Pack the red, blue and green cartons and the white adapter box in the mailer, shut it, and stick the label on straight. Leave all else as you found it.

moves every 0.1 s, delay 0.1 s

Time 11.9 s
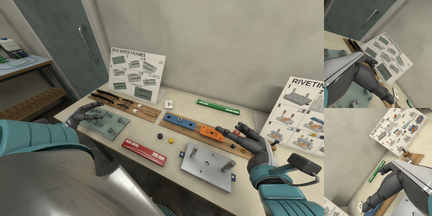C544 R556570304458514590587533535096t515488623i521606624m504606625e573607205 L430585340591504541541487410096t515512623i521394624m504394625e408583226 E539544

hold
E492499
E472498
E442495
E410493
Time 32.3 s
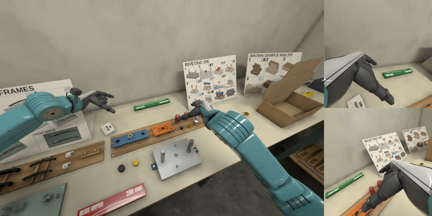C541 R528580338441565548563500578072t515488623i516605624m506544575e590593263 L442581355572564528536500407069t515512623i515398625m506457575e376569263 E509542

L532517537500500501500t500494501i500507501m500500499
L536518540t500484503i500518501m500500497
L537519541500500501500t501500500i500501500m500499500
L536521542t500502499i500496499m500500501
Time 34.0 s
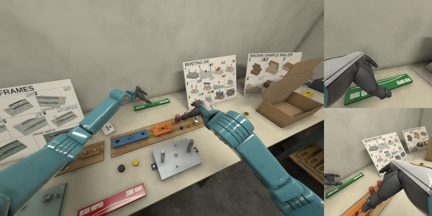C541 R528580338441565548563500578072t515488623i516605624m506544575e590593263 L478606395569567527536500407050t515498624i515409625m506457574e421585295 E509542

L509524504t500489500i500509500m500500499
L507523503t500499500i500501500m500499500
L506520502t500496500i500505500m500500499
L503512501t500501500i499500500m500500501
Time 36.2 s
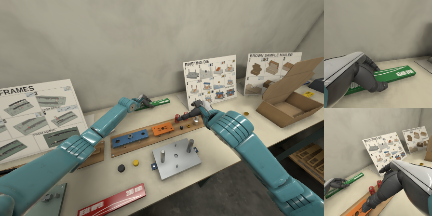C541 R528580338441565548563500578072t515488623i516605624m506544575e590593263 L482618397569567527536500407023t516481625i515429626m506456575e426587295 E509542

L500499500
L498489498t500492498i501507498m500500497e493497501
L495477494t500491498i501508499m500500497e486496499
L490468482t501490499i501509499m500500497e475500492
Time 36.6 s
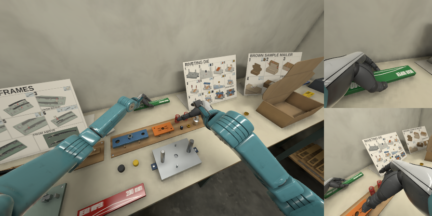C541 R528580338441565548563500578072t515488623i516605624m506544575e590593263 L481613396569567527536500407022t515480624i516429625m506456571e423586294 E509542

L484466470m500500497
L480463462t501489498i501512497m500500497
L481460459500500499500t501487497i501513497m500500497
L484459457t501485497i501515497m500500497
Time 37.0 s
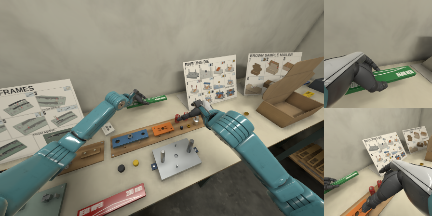C541 R528580338441565548563500578072t515488623i516605624m506544575e590593263 L473598381569567528537501407022t515480624i515430625m506456567e409587287 E509542

L487458457500501498500t502483496i502516496m500500497
L488457458t502481496i503518495m500500497e470488487
L487458458m500499498e471484489
L486460459500500499500e472483488
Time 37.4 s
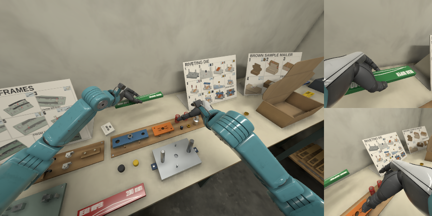C541 R528580338441565548563500578072t515488623i516605624m506544575e590593263 L468580363570566528537501407021t516479624i516430625m506456563e396583281 E509542

L485464461m500499499
L486471468
L489479477
L495489488499501499500
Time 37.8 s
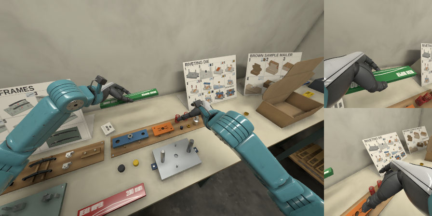C541 R528580338441565548563500578072t515488623i516605624m506544575e590593263 L462568350570565529537501407022t516479624i516430625m506455563e387577276 E509542

L499496496
hold
hold
R500499500 L499499500
R500494499e487505494 L499494500501500500500e503499499
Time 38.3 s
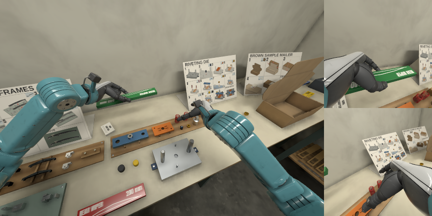C541 R528580338441565548563500578072t515488623i516605624m506544575e590593263 L462567348571565528537500407022t516479624i516430625m506455563e387576276 E509542

R500485499e473506488 L500486499e508496498
R500478499501500500500e466500485 L500478498e511491498
R500474499e465493487 L500472499e511487500
R500474500e467489490 L500473500e511485501
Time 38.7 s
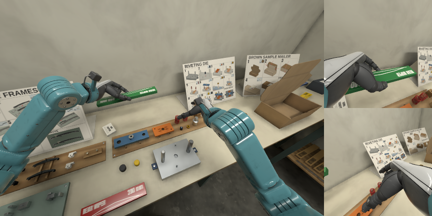C541 R528578340440564548563499578072t515488623i516605624m506544575e578599261 L462566351571564528537501407022t516479624i516430625m506455563e391579278 E509542

R500478501e472487491 L500477501e510485499
R500481500e476486490 L500480501e509486497
R500483500e475486488 L500483500e509487496
R500488501e473487485 L500488501e509490494
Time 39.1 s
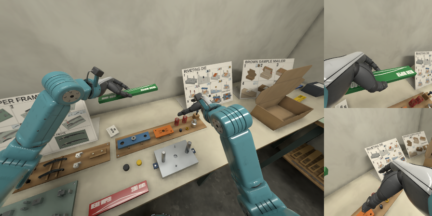C541 R529578344440564548563499578072t515488623i516605624m506544575e567602260 L463565355571564528536500407022t516479624i516430625m506455563e395582281 E509542

R500496501499500500500e475494488 L500496501e508497496
Re485500495 Le505502499
hold
hold
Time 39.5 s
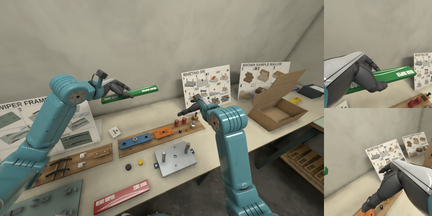C541 R529581346440565547562500578072t515488623i516605624m506544575e561605259 L463568356571565528537500407022t516479624i516430625m506455563e398586281 E509542

hold
B499499502
Lt503481495i501517495 B497496511
B492492527
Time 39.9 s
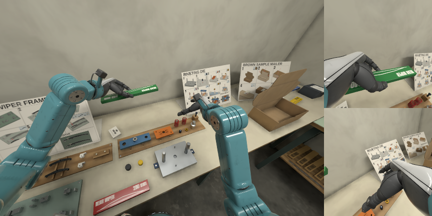C541 R529580346440565548563500578072t515488623i516605624m506544575e561605259 L463567356571564528537500407022t516479624i516430625m506455563e398585280 E509542

B487487544
B483483556
B481480563
B481480564
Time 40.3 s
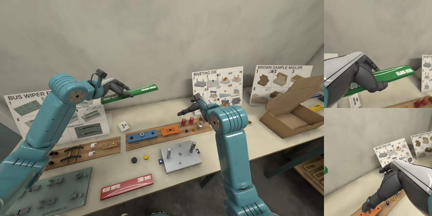C541 R529580346441565548563500578072t515488623i516605624m506544575e561605259 L463567356571564528537500407021t517479624i514430625m506455563e397585277 E509542

B483482558
Lt500482496i503518495 B487485547
B491490533
L501500501499500500500 B496496516
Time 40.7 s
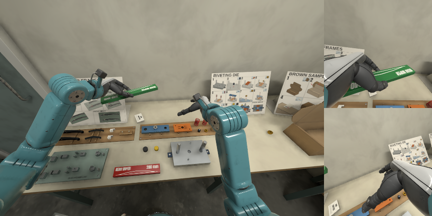C541 R529580346441565548563500578072t515488623i516605624m506544575e561605259 L463567356571564528537501407021t517479624i514430625m506455563e397586280 E509542

hold
hold
hold
hold
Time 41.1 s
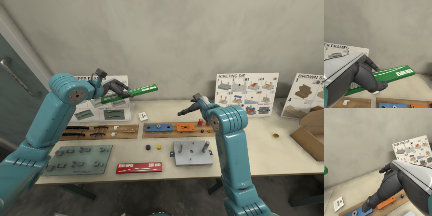C541 R529580346440565548563500578072t515488623i516605624m506544575e561605259 L463567356571565528537500407021t516479624i515430625m506455563e398585281 E509542

hold
hold
hold
R491507492500495500500t500504501i499496501e513502495
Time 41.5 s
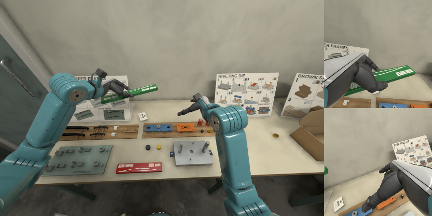C541 R529580346440565548563500578072t515488623i516605624m506544575e561605259 L463567356571565528537500407021t516479624i515430625m506455563e398585282 E509542

R481515483500490500500t500510501i499491501e528503490
R473523475500485499500t500504501i500495501e541502487
R468529470499481499500t500519503i500482503m500500498e541501485
R465533466499479500500t500504500i500496500m500499500e529503480
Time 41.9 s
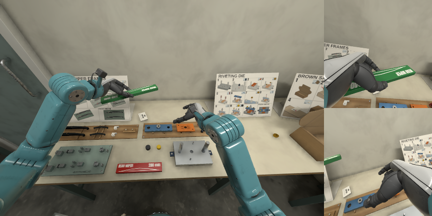C541 R518589336433566535546499589059t515496625i515596626m506544574e575606254 L463567356571565528537500407021t516479624i515430625m506455563e398585282 E509542

R463534464499478500500t500511501i500488501m500500499
R462534464499477499500t501521499i502479499m500500497 Lt499482496
R462533465500477499500t500497499i500504499m500500501
R462533466500478500500m500500501
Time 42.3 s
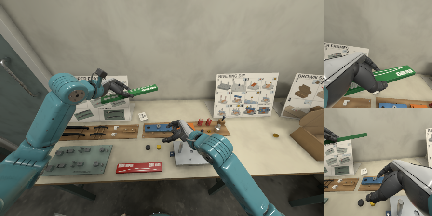C541 R502603320426567512516500599032t516514626i516578627m506544572e580608245 L463567356571565528537500407021t515479624i515430625m506455563e398585282 E509542

R461533467499480500500m500500502
R461533468499487500500
R463531470500495500500i500502500
R470526476t500499500e484508482
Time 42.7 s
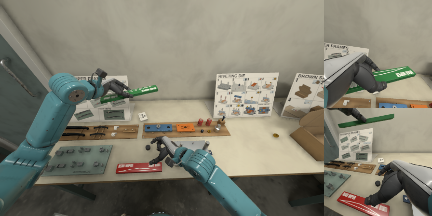C541 R486617306426567497496500600054t516500625i515594625m506544574e575611238 L463567356571565528537500407021t514479624i515430625m506455563e398585282 E509542

R478520483e491504490
R489512492e496502496
Re498501498
hold
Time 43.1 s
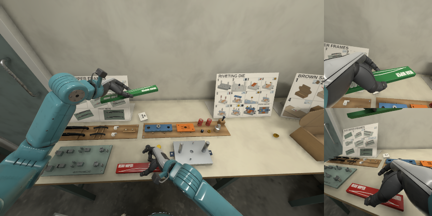C541 R480623301426567497497500600054t515500625i515594626m506544574e573612235 L463567356571565528537500407021t514479624i515430625m506455563e398585282 E509542

R500500500 Lt502482496
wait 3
R495509501t500504500i500496500
R490519501500499500500
R489523500t500504500i500496500
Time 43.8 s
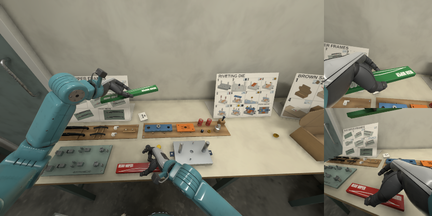C541 R478625302426567497496500600052t515501625i515592626m506544574e571613235 L463567356571565528537500407021t515479624i515430625m506455563e398585282 E509542

R490523500t500504500i500496500
R492522500t500504500i500496500
R494520500t500504500i500496500
R497512500t500504500i500496500
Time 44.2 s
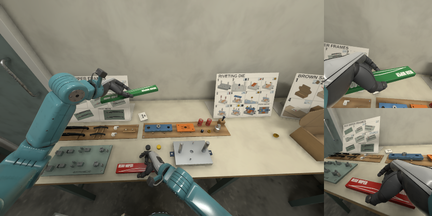C541 R475635302426567497496500600045t515506625i515587626m506544574e568613234 L463567356571565528537500407021t515479624i515430625m506455563e398585282 E509542

Rt500504500i500496500
Ri500496500
Rt500503500i500496500
Rt500503500i500495500
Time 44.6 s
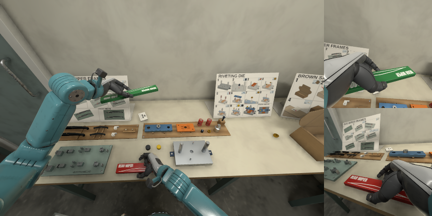C541 R474637302426567497496500600038t515510625i515583626m506544574e568613233 L463567356571565528537500407021t515479624i515430625m506455563e398585282 E509542

Rt500503500i500495500
Rt500503500i500495500
Rt500504500i500495500
Rt500504500i500495500
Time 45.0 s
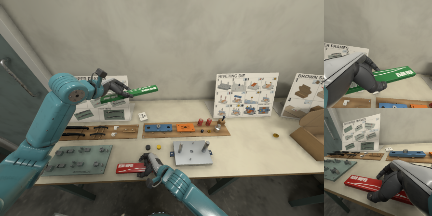C541 R474637302426567497496500600032t515513625i515577626m506544574e568613233 L463567356571565528537500407021t515479624i515430625m506455563e398585282 E509542

Rt500504500i500495500
Rt500504500i500494500
Rt500505500i500494500
Rt500505500i500494500
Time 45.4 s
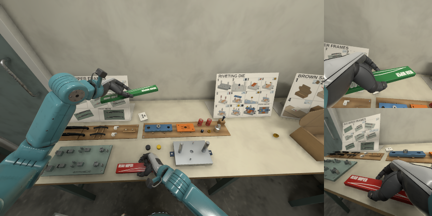C541 R474637302426567497496500600025t515517625i515571626m506544574e568613233 L463567356571565528537500407021t515479624i515430625m506455563e398585282 E509542

Rt500503499i500496499 Lt503482496
Rt500510498i501489497m500500498
Rt501517496i502483495m500500497
Rt501519496i502482495m500500497e503499503
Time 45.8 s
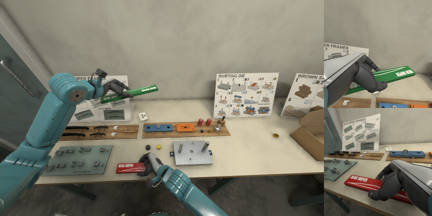C541 R474637302426567497496500600023t515518624i515569625m506544573e568613233 L463567356571565528537500407022t516479624i515430625m506455563e398585282 E509542

Rt501520496i502482495m500500497e511496513
Ri503481495m500500497e518492524
Rt502519496m500500497e521489530
Rm500500497e519487532
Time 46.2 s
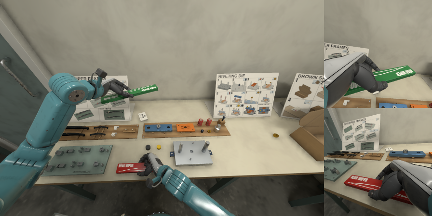C541 R474637302426567497496500600022t515519624i515568625m506544569e574611242 L463567356571565528537500407022t516479624i515430625m506455563e398585282 E509542

R500500500e517485532
Rm500500497e515483533
Re512481533
R500500500500500500500m500500497e508484526
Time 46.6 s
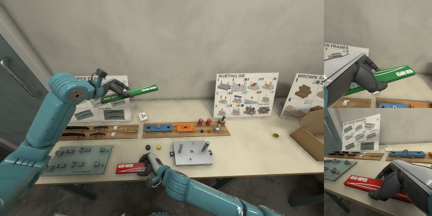C541 R474637302426567497496500600022t515519624i516568626m506544566e580604255 L463567356571565528537500407022t516479624i515430625m506455563e398585282 E509542

Re504491514
hold
Rm500501499
hold
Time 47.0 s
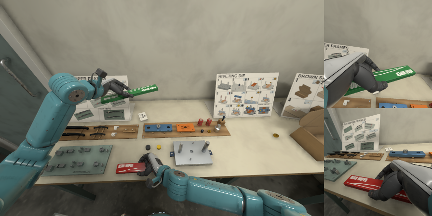C541 R474637302426567497496500600022t515519624i516568626m506545563e581601259 L463567356571565528537500407022t516479624i515430625m506455563e398585282 E509542

hold
Re498505492 Lt500481496
Re495512481
Re492515474
Re489515472
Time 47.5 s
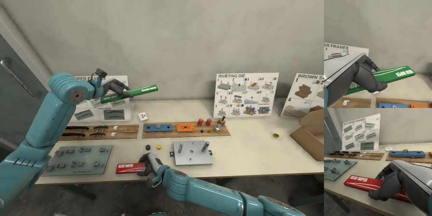C541 R474637302426567497496500600022t515519624i516568626m506545563e579605252 L463567356571565528537500407022t515479624i515430625m506455563e398585282 E509542

Re487515472
Re487513475
hold
hold
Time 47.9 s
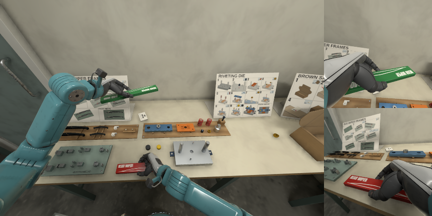C541 R474637302426567497496500600022t515519624i516568626m506545563e575610243 L463567356571565528537500407022t515479624i515430625m506455563e398585282 E509542

hold
hold
R502487500
R505472501
R516461504
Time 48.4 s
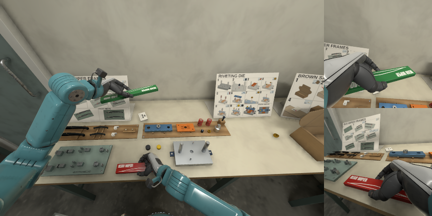C541 R475633302426567497496500600022t515519624i516568626m506545563e576609244 L463567356571565528537500407022t515479624i515430625m506455563e398585282 E509542

R529456505
R540456508500501500500
R547459510500502501500
R550463512500505501500e540479504
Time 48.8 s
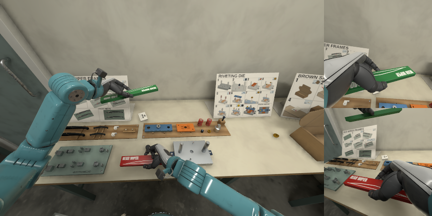C541 R488615305426567498497500600022t515519624i516568626m506545563e589604248 L463567356571565528537500407022t515479624i515430625m506455563e398585282 E509542

R552465513500508501500e539479500
R553467514500510501500e537478497
R554470516500511501500
R554472519500511501500
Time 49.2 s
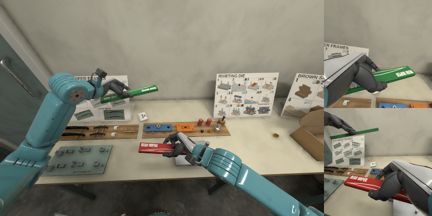C541 R510601310425566507509500600022t515519624i516568626m506545563e605594247 L463567356571565528536500407022t515479624i515430625m506455563e398585282 E509542

R555473520500510500500t503519496
R555475521500511500500
R555478521500511501500
R555483519500511501500e527471484
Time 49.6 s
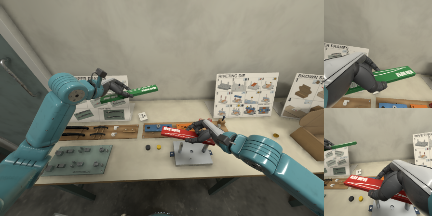C541 R533590319427565519525500597022t516519624i516568626m506545563e618583242 L463567356571565528536500407022t515479624i515430625m506455563e398585282 E509542

R554487516500511500500e525471481
R546491511501509500500
R534495506501507500500
R518499502500504500500
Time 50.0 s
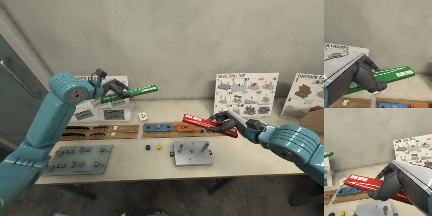C541 R554585326429564529538500592022t516519624i516568626m506545563e626573235 L463567356571565528537500407022t515479624i515430625m506455563e398585282 E509542

R506500501
hold
hold
hold
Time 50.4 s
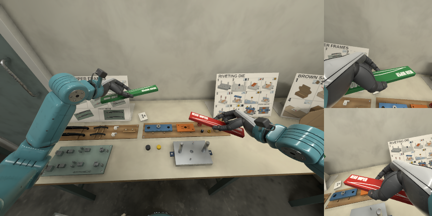C541 R557585326430565531540500591022t516519624i516568626m506545563e626572234 L463567356571565528537500407022t515479624i515430625m506455563e398585282 E509542

B500497500
B501492500
Lt503481496 B502487500
B502481501
B502475501
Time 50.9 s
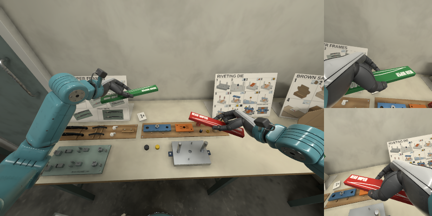C541 R557585326430565531540500591022t516519624i516568626m506545563e628573234 L463567356571565528537500407022t515479624i515430625m506455563e399585281 E509542

B502470501
B503465502
B504461502
B504456502
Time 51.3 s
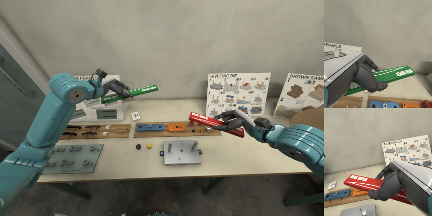C541 R557585326430565531540500591022t516519624i516568626m506545563e629573234 L463567356571564528537500407021t516479624i515430625m506455563e400585281 E509542

B504451502
B505447502
B505444502
Lt500481496 B506441503
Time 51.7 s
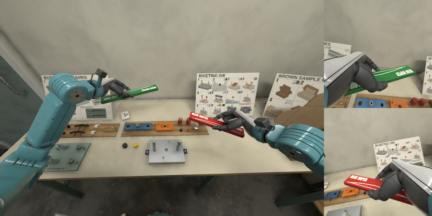C541 R557585326430565531540500591022t516519624i516568626m506545563e630573234 L463567356571565528537500407021t516479624i515430625m506455563e401585281 E509542

B506438503
B506435503
B506432502
B506430503
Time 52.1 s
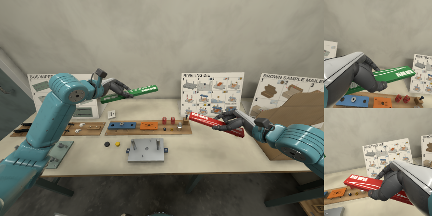C541 R557585326430565531540500591022t516519624i516568626m506545563e630573234 L463567356571565528537500407022t515479624i515430625m506455563e402585281 E509542

B506429503
B507428503
B507427503
B507427503
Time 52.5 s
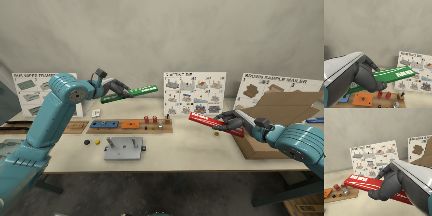C541 R557585326430565531540500591022t516519624i516568626m506545563e631573234 L463567356571565528537500407022t515479624i515430625m506455563e402585281 E509542

B507427503
B507428503
Rt501519496 B506429503
B506431503
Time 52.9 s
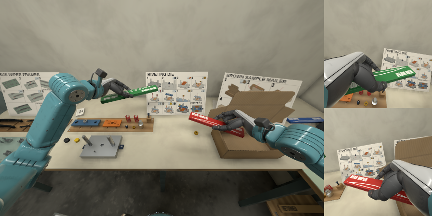C541 R557585326430565531540500591022t516519624i516568626m506545563e630573234 L463567356571565528537500407022t515479624i515430625m506455563e402585281 E509542

B506432503
B506435503
B506437503
B506440502
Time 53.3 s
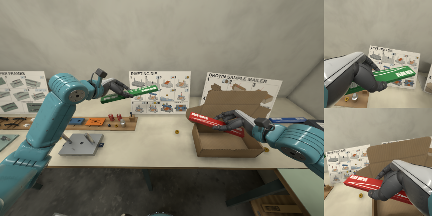C541 R557585326430565531540500591022t516519624i516568626m506545563e630573234 L463567356571565528537500407022t515479624i515430625m506455563e401585281 E509542

B505444502
B505448502
B504452502
B504456502
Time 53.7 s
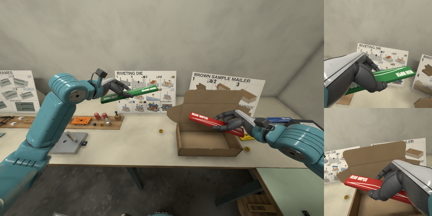C541 R557585326430565531540500592022t516519624i516568626m506545563e629573234 L463567356571565528537500407022t515479624i515430625m506455563e400585281 E509542

B504461502
B503466502
B502471501
B502476501
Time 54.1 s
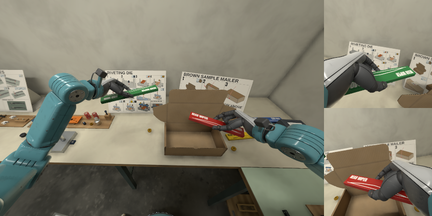C541 R557585326430565531540500592022t516519624i516568626m506545563e628572234 L463567356571565528537500407022t515479624i515430625m506455563e399585281 E509542

B502481501
B501486501
B501492500
hold
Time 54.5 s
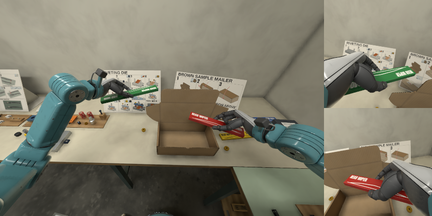C541 R557585326430564531540500592022t516519624i516568626m506545563e626572234 L463567356571565528537500407022t515479624i515430625m506455563e398585282 E509542

hold
hold
hold
hold
